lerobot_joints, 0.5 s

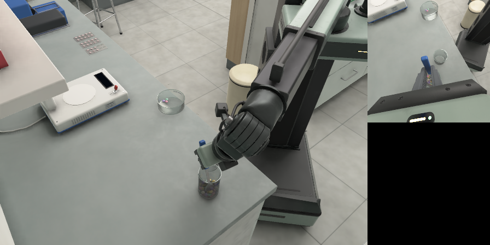R joints 23 207 -26 -105 118, 614 -362 132, -40 -28 -87, -58 81 0, 15. Torso joints 735. Camera 1092 -348 767, -68 -11 -72, -14 99 -1
{"j1.pos": 23.5, "j2.pos": 206.7, "j3.pos": -25.8, "j4.pos": -104.7, "j5.pos": 117.6, "grip.pos": 13, "t1.pos": 735.1}

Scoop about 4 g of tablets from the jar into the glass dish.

{"j1.pos": 23.9, "j2.pos": 201.6, "j3.pos": -24.3, "j4.pos": -103.5, "j5.pos": 117.8, "grip.pos": 0, "t1.pos": 735.1}
